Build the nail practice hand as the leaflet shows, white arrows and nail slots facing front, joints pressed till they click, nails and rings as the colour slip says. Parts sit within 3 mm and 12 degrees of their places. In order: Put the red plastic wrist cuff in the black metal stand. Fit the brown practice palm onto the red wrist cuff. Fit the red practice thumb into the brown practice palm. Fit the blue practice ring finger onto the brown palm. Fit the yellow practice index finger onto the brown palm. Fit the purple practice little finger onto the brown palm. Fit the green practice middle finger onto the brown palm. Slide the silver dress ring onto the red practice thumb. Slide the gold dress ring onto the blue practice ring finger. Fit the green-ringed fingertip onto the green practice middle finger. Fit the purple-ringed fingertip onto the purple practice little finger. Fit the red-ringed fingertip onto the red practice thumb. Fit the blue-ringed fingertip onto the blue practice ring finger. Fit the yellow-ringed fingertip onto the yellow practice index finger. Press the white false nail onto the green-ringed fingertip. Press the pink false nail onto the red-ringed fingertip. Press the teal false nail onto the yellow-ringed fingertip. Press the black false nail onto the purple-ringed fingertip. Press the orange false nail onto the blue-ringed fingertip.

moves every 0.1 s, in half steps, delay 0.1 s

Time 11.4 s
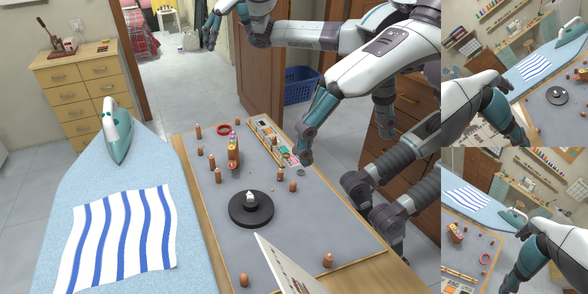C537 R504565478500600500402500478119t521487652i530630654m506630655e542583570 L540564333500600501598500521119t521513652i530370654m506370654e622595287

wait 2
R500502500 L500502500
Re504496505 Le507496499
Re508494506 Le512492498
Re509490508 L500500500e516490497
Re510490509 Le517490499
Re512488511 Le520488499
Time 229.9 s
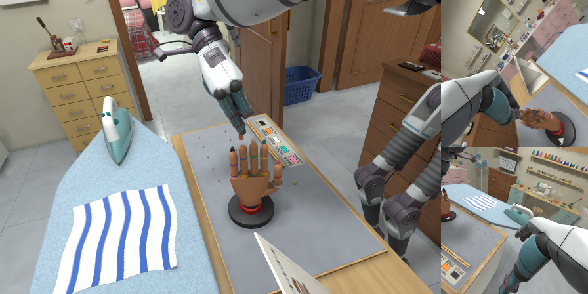C537 R495577511512597477410500456119t521486652i530630654m506630654e595549610 L503576370533594491475518595000t521455653i526439654m509444579e573489351

hold
L503502495504498502500
L504504489508494504500
L504504486511492504500t503486496
L504504489510492502500
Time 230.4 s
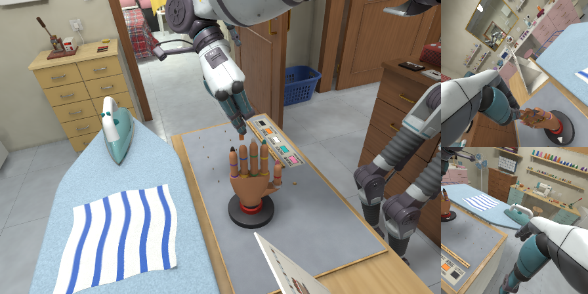C537 R495577510512597477410500456119t521486652i530630654m506630654e595549610 L503577368531595496472513595000t521455653i526439654m509444579e574490348

L503512495507496502500
L502522499
L500522497
L499518496
L499514496e498502501
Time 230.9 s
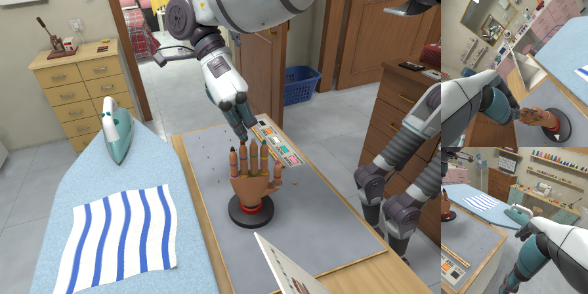C537 R495577511512597477410500456119t521486652i530630654m506630654e595549610 L504581367530595499470510595000t521455653i526439654m509444579e575492346

L502514499t504486496i500504499e495500507
L500510500e495504504
L501512502e499506498
L500506500
hold
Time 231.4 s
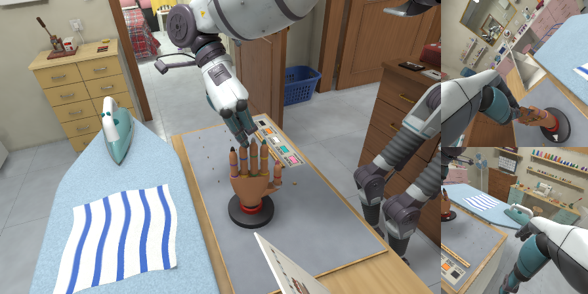C537 R495576511511597477410500456119t521486652i530630654m506630654e595548610 L504583367530595499470510595000t522453653i525437655m509444579e574492346

L502504499t504487496i501507498
hold
hold
hold
Lt502494498i501504499
Lt500501500i500501500
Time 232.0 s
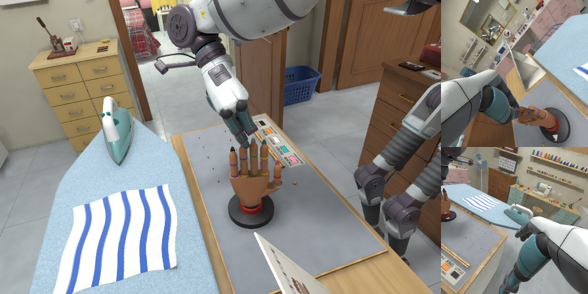C537 R495577511512597477410500456119t521486652i530630654m506630654e595548610 L504584367530595499470510595000t522453653i525436655m509444579e574493346

Li500499500
hold
Lt501500500i500498501
Li499497501
Lt501504499i499492500m500500501
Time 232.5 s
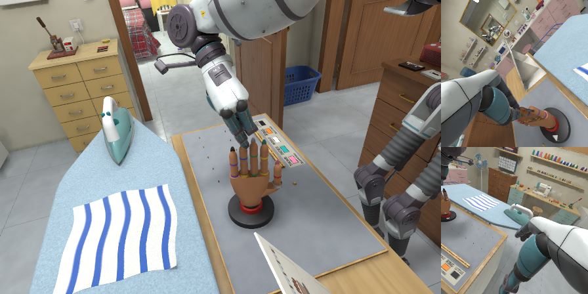C537 R495577511512597477410500456119t521486652i530630654m506630654e595548610 L504584367530595499470510595000t521456653i526436655m509444579e574493346

Lt500509499i498487499m500501506
Lt500511500i498486500m500500507
Lt500506500i499491500m500501504
Lt500501500m500502505
Lt500498500m500502505
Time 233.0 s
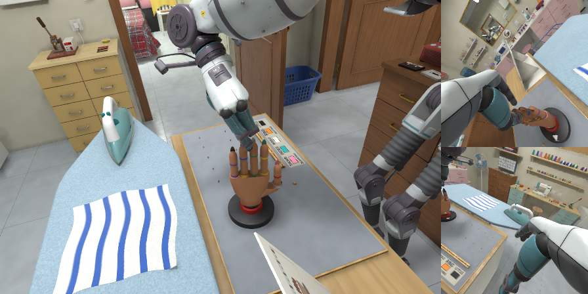C537 R495577511512597477410500456119t521486652i530630654m506630654e595548610 L504584367530595499470510595011t522465653i524421655m509445585e574493346

L500490500t500497500
L503472500m500500503
L517452504501500507500t500504500i499495500m500499502
L539440509500500518500t500509500i499491500m500499502
L560438513500500528500t499512501i498489500e569434448
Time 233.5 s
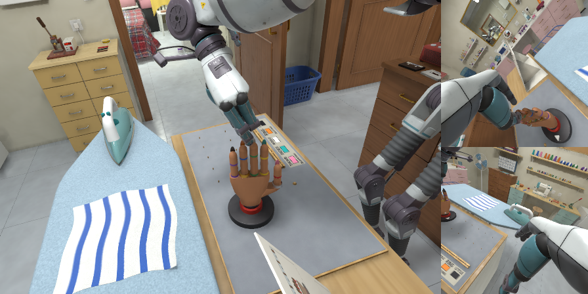C537 R495577511512597477410500456119t521486652i530630654m506630654e595548610 L505577368527596500470509595012t522465653i523419655m509447591e579487342

L573444512501500533500t500512501i499489500m500499501e579436442
L571454514501500530500t500511500i499489500e575450446
L556466511500500526500t500511500i499489500e561464457
L533480509500500516500t500511500i499489500
L514494504t500512500i500489500
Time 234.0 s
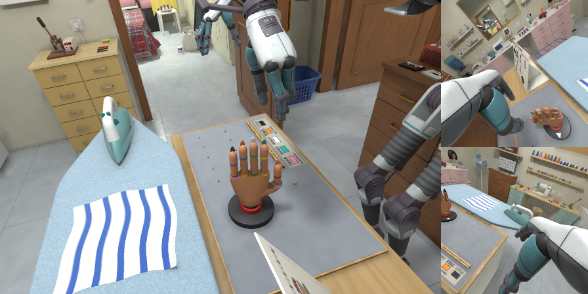C537 R496576510511597477410500456119t521486652i530630654m506630654e595548610 L520565370501600499469501595039t521483653i521401655m509446593e596474330

Lt500511500i500489500
L497500500502498499500t500511500i500489500
Lt500508500
hold
hold
